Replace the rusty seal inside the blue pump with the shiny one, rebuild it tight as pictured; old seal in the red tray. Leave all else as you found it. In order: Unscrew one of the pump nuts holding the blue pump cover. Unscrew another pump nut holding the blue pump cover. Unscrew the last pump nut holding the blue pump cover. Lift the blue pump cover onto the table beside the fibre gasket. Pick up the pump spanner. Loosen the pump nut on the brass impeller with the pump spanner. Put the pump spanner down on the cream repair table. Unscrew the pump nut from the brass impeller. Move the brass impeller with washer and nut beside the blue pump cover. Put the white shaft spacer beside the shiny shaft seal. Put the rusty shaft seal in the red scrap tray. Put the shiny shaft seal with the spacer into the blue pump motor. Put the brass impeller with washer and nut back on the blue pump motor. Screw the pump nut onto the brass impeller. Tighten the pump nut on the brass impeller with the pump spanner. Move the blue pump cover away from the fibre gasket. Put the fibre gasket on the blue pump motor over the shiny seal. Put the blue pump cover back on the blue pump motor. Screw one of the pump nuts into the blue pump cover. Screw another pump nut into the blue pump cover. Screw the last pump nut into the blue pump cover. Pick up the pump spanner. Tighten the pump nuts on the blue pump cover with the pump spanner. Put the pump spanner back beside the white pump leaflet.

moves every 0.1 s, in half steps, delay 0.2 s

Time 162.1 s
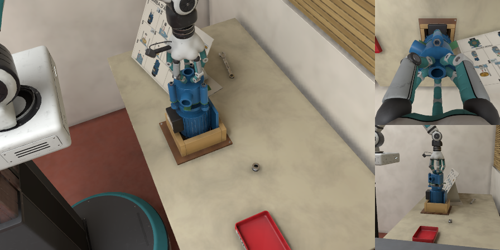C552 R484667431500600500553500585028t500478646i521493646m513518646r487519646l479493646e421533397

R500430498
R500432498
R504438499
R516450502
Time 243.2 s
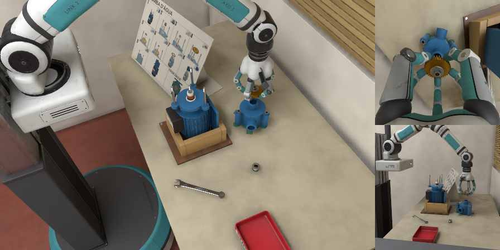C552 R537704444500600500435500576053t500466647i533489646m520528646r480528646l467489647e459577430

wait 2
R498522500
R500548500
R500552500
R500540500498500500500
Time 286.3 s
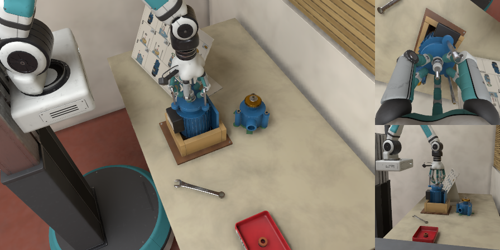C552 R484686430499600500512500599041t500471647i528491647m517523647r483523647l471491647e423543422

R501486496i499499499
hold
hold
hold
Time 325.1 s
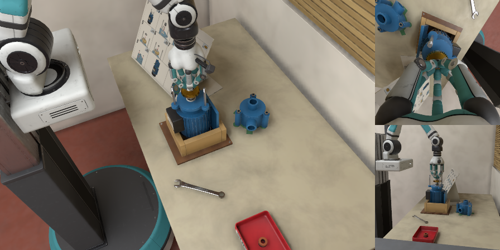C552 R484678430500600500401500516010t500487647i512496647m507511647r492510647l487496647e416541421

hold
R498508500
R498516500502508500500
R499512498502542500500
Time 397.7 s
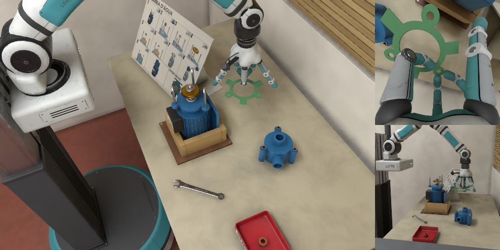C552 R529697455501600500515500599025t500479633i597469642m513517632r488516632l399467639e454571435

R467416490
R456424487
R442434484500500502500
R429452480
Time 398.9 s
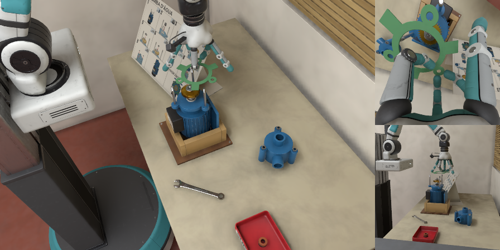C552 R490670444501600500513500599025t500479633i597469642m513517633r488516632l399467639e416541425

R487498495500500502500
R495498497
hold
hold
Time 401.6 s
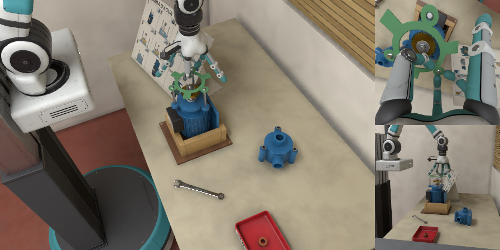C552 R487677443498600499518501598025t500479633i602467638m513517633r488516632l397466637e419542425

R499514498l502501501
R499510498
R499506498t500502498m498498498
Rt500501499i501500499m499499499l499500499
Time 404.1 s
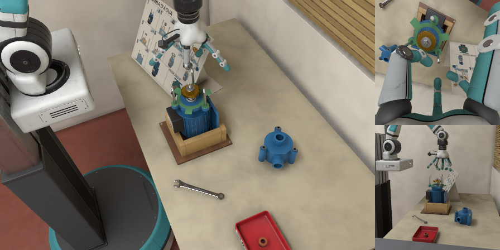C552 R487667443498600499518501598041t500471633i613463629m517523633r483523633l388463629e412540424

Rt500485511i493502507m509513511r491512511l507502507
Rt500465516i483505513m522531516r478530516l517506512
Rt500448512i476508515m531543512r469542512l523508515
Rt500459504i479507512m527538503r472538503l520507512
Rt500472497
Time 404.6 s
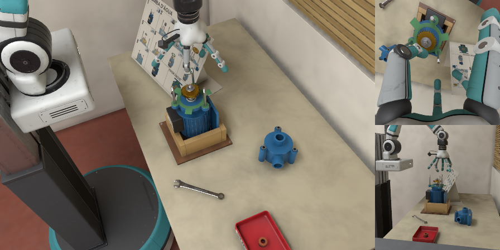C552 R487667443498600499518501598088t500448647i603466638m530542647r470542647l398467638e412540424

Rt500488497
Rr498503499l503501501
Rt500498500
R501498496t500504500i498501500m500499500r501499500l502500500
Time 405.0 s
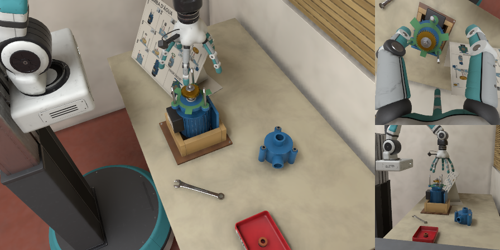C552 R487667443498600499518501598158t500411646i586472646m552572647r447572647l413472647e412540424

R520498486500506500500t500510500i495502500m498496500r503496500l504501500
R544498472500510500500t500512500i492503500m495493500r505493500l507502500
R575500455500516498500t500510500i491503500m494492500r506492500l509503500
R599500440500520498500t500507500i490503500m494492500r506492500l510503500
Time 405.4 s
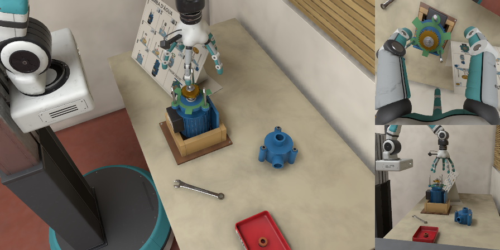C552 R490667441498600499521502598154t500417647i582473647m551570647r449570647l418473647e414540423

R609508434500522498500t500505500i490503500m494492500r506492500l510503500
R609518434500522498500t500504500i490503500m494491500r506491500l510503500
R604538437500520498500t500504500i489503500m494491500r506491500l510503500
R597556440499518498500t500505500i489503500m494491500r506491500l510503500
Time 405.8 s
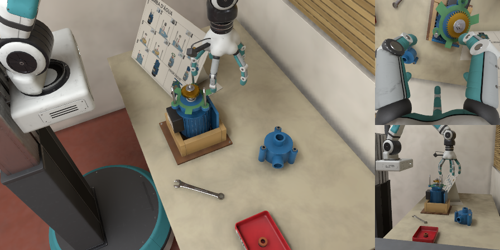C552 R511668429498600500535501594131t500427647i570477647m543560647r457560647l430477647e427546421

R588576445499514498500t500507500i489504500m493491500r507491500l510503500
R580588452501512496500t500508500i489504500m493491500r507491500l510504500
R576596457501512496500t500508500i489504500m493491500r507491500l510504500
R575596457499510496500t500508500i489504500m493491500r507491500l511504500
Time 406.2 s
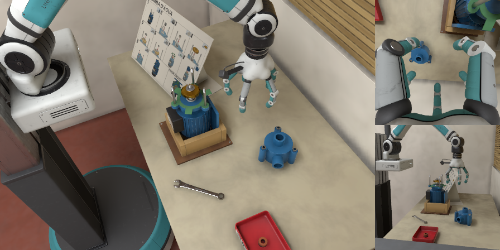C552 R532682417498600500546501589109t500434647i557481647m536549647r464549647l441481647e447560417

R567590461499510498500t500508500i489504500m493491500r507491500l511503500
R560578465500508498500t500508500i488504500m493490500r507490500l511503500
R543558476501506496500t500509500i488504500m493490500r507490500l511504500
R527536484499504496500t500510500i488503500m493490500r507490500l512504500
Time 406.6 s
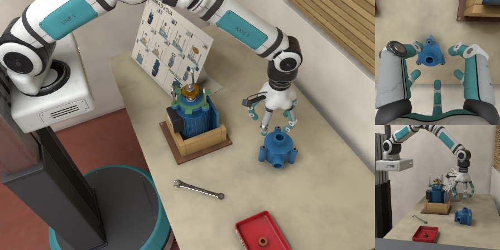C552 R548702408498600500553501585085t500444647i545486647m528539647r472539647l454485647e462580413

R515518491t500511500i495501500m497495500r503495500l507503500
R507510496t500512500i495501500m497495500r503495500l506502500
Rt500512500l504501500
R500500502t500501499i497501499m498497499r502497499l504501499
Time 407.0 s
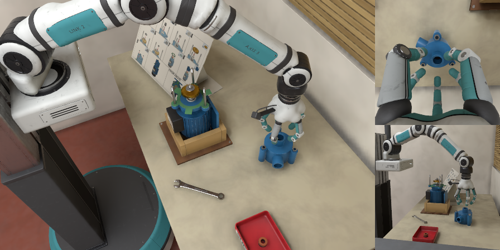C552 R554709405500600500555500584061t500456647i534489647m521529647r479529647l465489647e468591411

Rt500504498i492503497m495493497r505493497l509503497
R498498500500502500500t500503500i500501500m499500500r501500500l501500500
R498498500t500502500i499501500m499499500r501499500l502501500
R498498500500500500500t500504500i496501499m497497499r503497499l504501499
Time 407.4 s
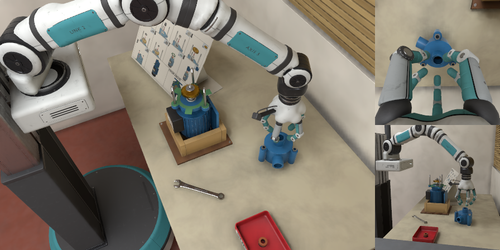C552 R554710405500600500555500584048t500463646i528491645m518524646r482524646l471491646e468592411

Rt500500501i502499500m501502500r499502500l498499500
Rt500502501i503499501
R498500501
R498520501500498500500t500501500
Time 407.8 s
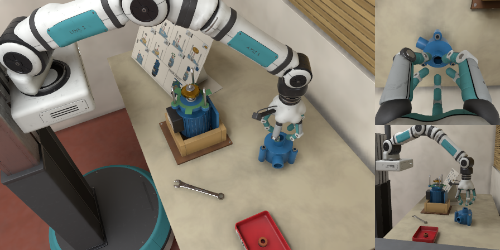C552 R554710405500600500555500583045t500466646i528491645m517524646r483524646l472491646e468592411

R495544503500496500500
R495552503
R498542501
R498526500
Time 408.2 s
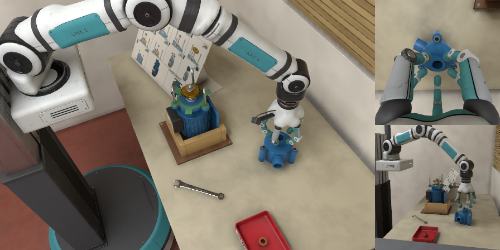C552 R554716405499600500554500584049t500467647i531490647m519526646r481526646l469490646e469595411

R498514500
R498506500
hold
hold
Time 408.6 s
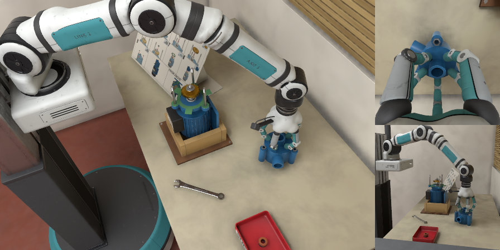C552 R554722405500600500554500584049t500467647i531490647m519526646r481527646l469490646e471600411

Rt500504500i497501500m499498500r501498500l502501500
Rt500506500i495501500m498497500r502497500l504502500
hold
Rt500506500i495502500m498497501r502497501l504501501
Rt500505500i495502500m498497500r502497500l504501500
Rt500505500i495502500m498496500r502496500l505501500
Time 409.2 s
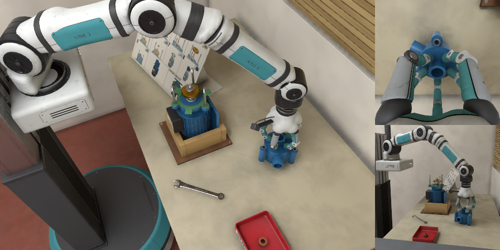C552 R554722405500600500554500584042t500472647i527491647m517524646r483524646l472491646e471600411

Rt500501500i495502500m497496500r503496500l506502500
Ri495502500m497496500r503496500
Ri499500499m497496500r501500500l500500499
Rt500505498i493502497m497496498r503495498l506502497
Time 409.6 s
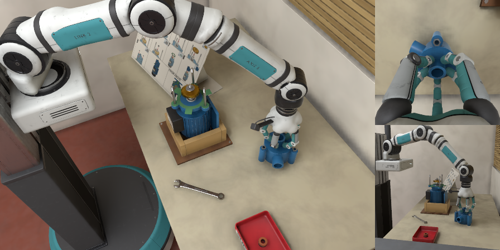C552 R554722405500600500554500584034t500476647i523493647m515521647r485521647l476492647e471600411

Rt500516493i480506489m489485490r512484490l520507489
Rt500524486i468510479m482475480r519474480l532511479
Rt500527483i465511474m480472476r521471475l536512474
hold
Rt500525484l534511475
hold
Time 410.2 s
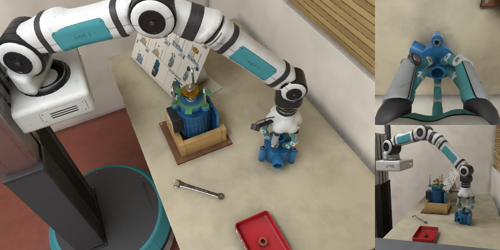C552 R554722405500600500554500584029t500478646i521494646m513518646r487519646l479493646e471600411

hold
R498480501
R495462505
R485438511
R471418516
R460398521500502500500
R456392526500504500500
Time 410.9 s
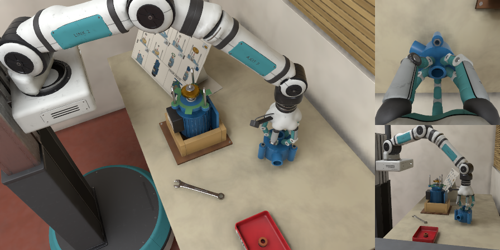C552 R553718406500600500554500584029t500478646i521494646m513518646r487519646l479493646e469595411

R456396526500504500500
R454402526500504500500
R454400526500504502500
R454398526500504502500
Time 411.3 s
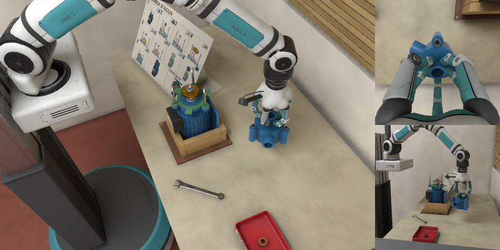C552 R544698411500600500556499583029t500478646i521494646m513518646r487519646l479493646e460576414

R456400526
R456400526500502500500i465509474m480472476l533512476
R456400526500504500500
R454400526
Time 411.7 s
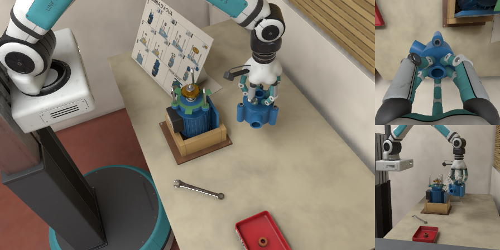C552 R534679417500600500558500582029t500478646i521494646m513518646r487519646l479493646e448561416

R453402525500504502500
R450406529
R442418535500500500500
R432434541500496500500
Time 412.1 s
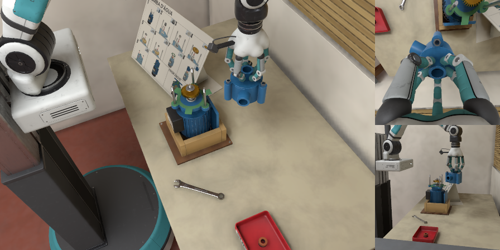C552 R525660423500600500560500580029t500478646i521494646m513518646r487519646l479493646e434550419

R424460543500494502500
R425482543500492502500
R442496533500492500500
R464498520502494500500i465508474r519470476
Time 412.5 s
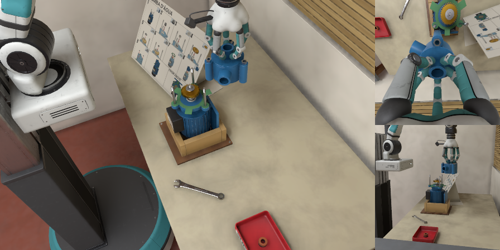C552 R511648431500600500558500581029t500478646i521494646m513518646r487519646l479493646e419542420

R479498509
R486496505
R494492501500498500500
hold
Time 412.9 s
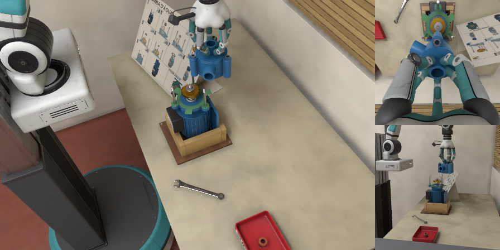C552 R502649437500600500555500584029t500478646i521494646m513518646r486519646l479493646e412539421

hold
hold
hold
R474490489498502500500
R449490481
